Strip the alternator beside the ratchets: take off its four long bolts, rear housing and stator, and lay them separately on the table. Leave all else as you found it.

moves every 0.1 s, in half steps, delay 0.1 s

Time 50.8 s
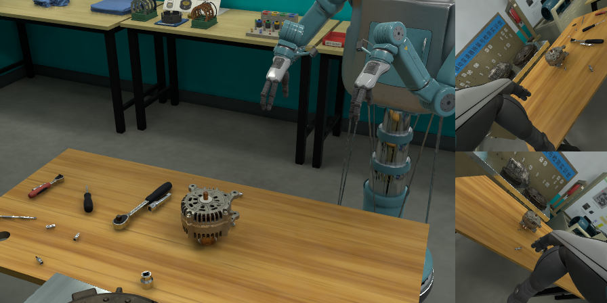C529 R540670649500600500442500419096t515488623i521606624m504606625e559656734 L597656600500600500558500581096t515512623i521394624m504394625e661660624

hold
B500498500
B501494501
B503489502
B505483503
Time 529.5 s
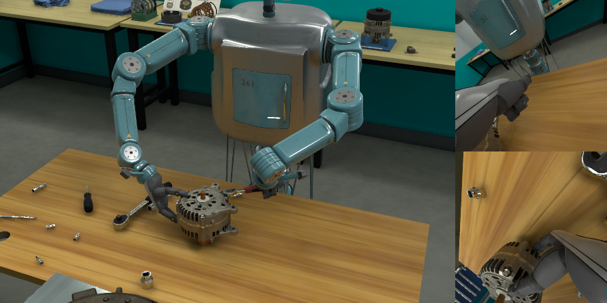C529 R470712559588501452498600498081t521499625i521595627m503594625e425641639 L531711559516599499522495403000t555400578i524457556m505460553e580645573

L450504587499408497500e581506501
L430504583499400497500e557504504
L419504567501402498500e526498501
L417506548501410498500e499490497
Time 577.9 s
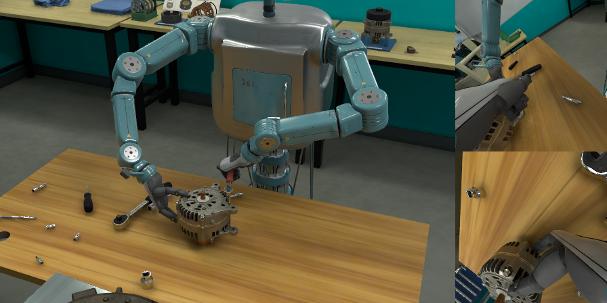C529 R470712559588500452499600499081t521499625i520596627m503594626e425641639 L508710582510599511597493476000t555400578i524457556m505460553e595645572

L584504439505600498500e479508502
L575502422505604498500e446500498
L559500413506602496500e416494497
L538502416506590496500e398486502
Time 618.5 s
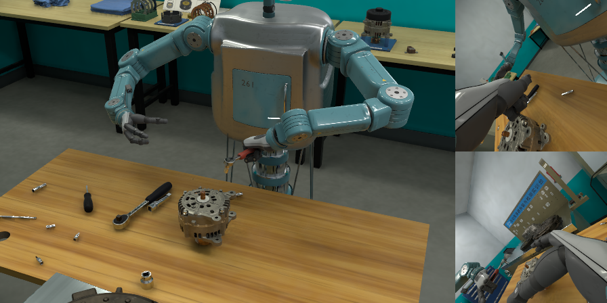C529 R446673605593500462462500407096t515488623i521606624m504607625e416663716 L517690572481598501577515438000t555400578i524457555m505459554e610643574

Rt500511501i500483501m500488500 L497474501500498500500
Rt500515501m500487500 L493462501504496502500
Rt500513500i500489500m500487500 L489454504510494502500
Rt500512500m500487500 L478454510518488504500
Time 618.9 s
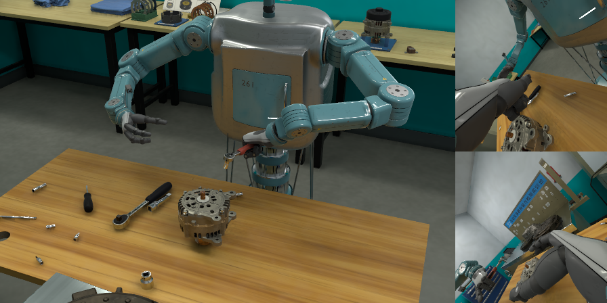C529 R446673605593500462462500407079t516499624i521590625m504595625e416663716 L516686573481598502577516439000t555400578i524457555m505459554e610641574

Rt500506500i500494500m500495500 L471460511523484504500
Rt500505500m500495500 L466470513526482505500
Rt500511500i500493500m500497500 L463476514530480507500
Rt500501500i500499500m500498500 L462480516532480506500e487510499
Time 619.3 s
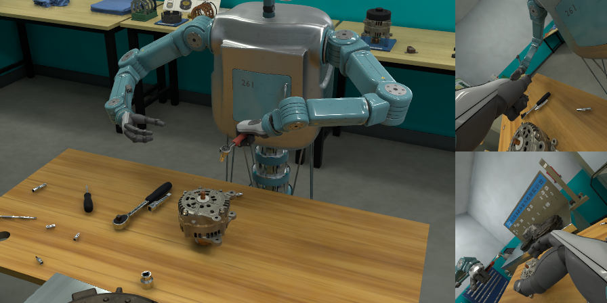C529 R446673605593500462462500407059t516509624i521583625m504585625e416663716 L511677575478596515583527451000t555400578i524457555m505459554e608641573

Rt500510499i500494500m500496500 L461480518532478506500e489508500
Rt500496500i500503500m500499500 L460482517532478508500e488514501
L461482518532478508500e490516502
Rm500501500 L465484515530480507500
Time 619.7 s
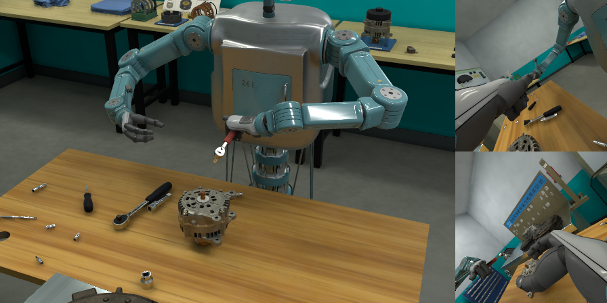C529 R446673605593500462462500407048t516517624i521578625m504581625e416663716 L502673579470589534587540472000t555400578i524457555m505459554e605643573

Rm500501500 L464482517530480507500
L461480518532478506500
L461482518532478506500
L463484519530478507500
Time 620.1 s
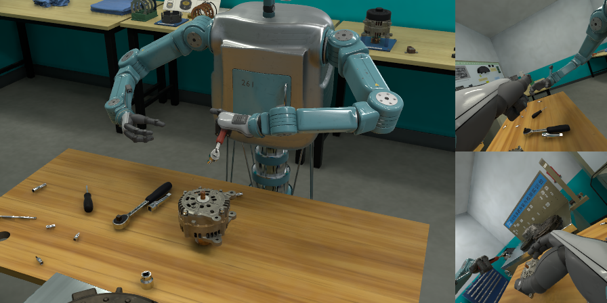C529 R446673605593500462462500407056t515511624i521582625m504582625e417663716 L494669583460578548588548496000t555400578i524457555m505459554e603647574

L465484519530480507500
L466482518532480508500
L461482518532478506500
L461484518531478505500e486496496
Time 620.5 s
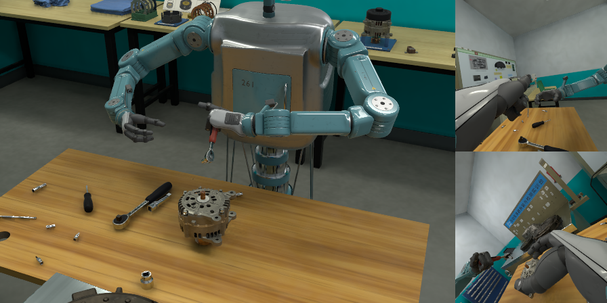C529 R446673605593500462462500407056t515511624i521582625m504582625e417663716 L485665588448563558584550521000t555400578i524457555m505459554e601650574

L462484520530478507500e485492495
L465486519530478507500
L464484521531480505500
L462484520531480505500
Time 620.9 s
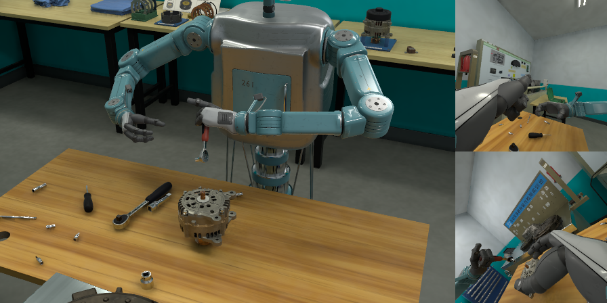C529 R446673605593500462462500407056t515511624i521582625m504582625e416663716 L477661592436547561577545545000t555400578i524457555m505459554e598650574

L460482521531478505500
L462482520532478506500
L464484521530478507500
L465484519530478507500
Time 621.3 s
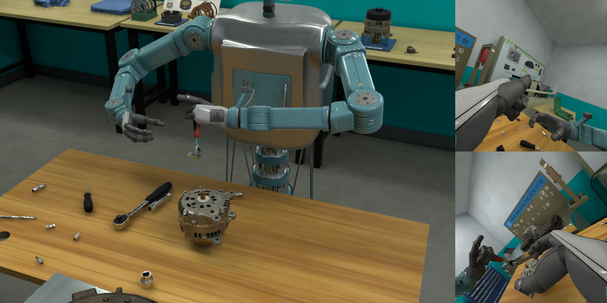C529 R446673605593500462462500407056t515511624i521582625m504582625e416663716 L468656596426529560567535566000t555400578i524457555m505459554e591645572

L462484520531478505500
L462484522531478505500
L462486522531480505500
L465500519527482503500
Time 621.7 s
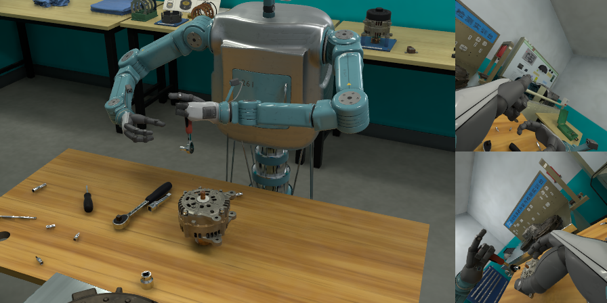C529 R446673605593500462462500407056t515511624i521582625m504582625e416663716 L460652600416513552554521582000t555400578i524457555m505459554e581646573

L473514516523484504500
L481530513516488503500
L490540508510492502500
L496542505
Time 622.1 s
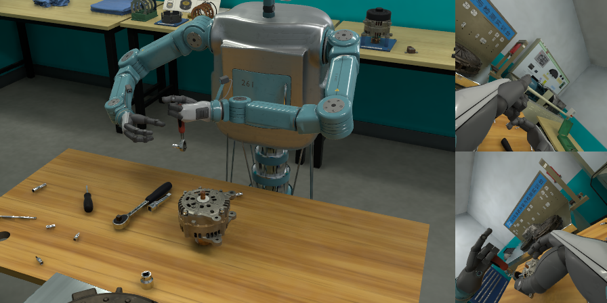C529 R446673605593500462462500407056t515511624i521582625m504582625e416663716 L454655604410502544544507590000t555400578i524457555m505459554e572653577

L499534502
L500518500
L501506498501500498500
hold
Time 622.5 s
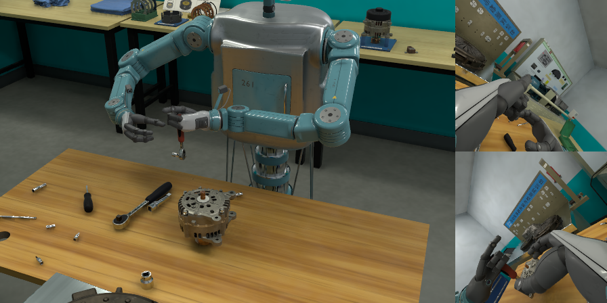C529 R446673605593500462462500407056t515511624i521582625m504582625e416663716 L453661604409500542542506590000t555400578i524457555m505459554e572659579

hold
R505500498
R513500495
R525500489e508516493
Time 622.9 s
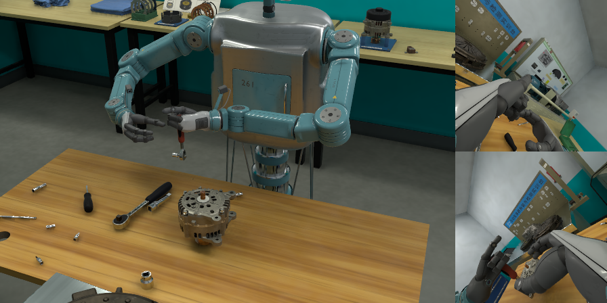C529 R447673605593500462462500407056t515511624i521582625m504582625e417663715 L453662604409501542542505590000t555400578i524457555m505459554e572659579

R534500487e511524490
R543500482e512526488
R548500480e512526483
R551498479e511526481
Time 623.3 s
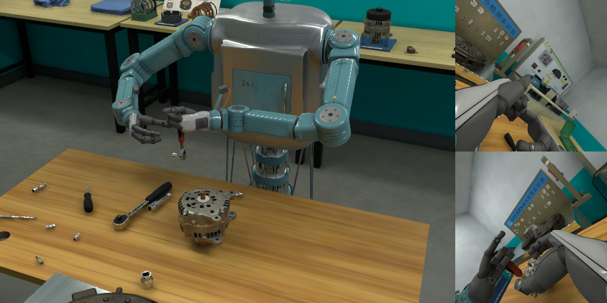C529 R454674602593500462462500407056t515511624i521582625m504582625e418667714 L453662604409501542542505590000t555400578i524457555m505459554e572659579

R551500479e509524480
R546500481e507520479
R538500484e504512482
R527500488e500504485
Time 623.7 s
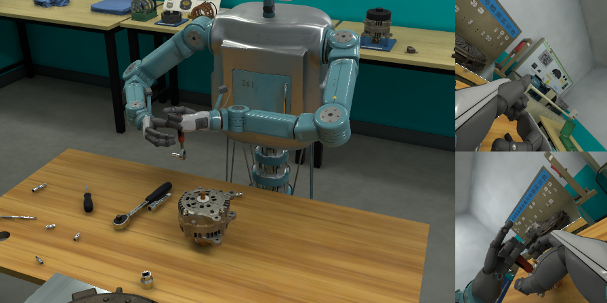C529 R464673597593500462462500407056t515511624i521582625m504582625e421672709 L453662604409501542542505590000t555400578i524457555m505459554e572659579

R519500493e498500490
R510500498e500500496
Re499500497
hold
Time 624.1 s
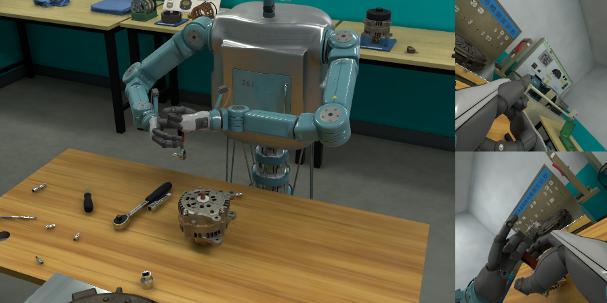C529 R468673596593500462462500407056t515511624i521582625m504582625e421673707 L453662604409501542542505590000t555400578i524457555m505459554e572659579

hold
Rt500503500i500497500m500497500
Rt500506500i500495500m500495500
Ri500495500
Rt500504500i500495500m500495500
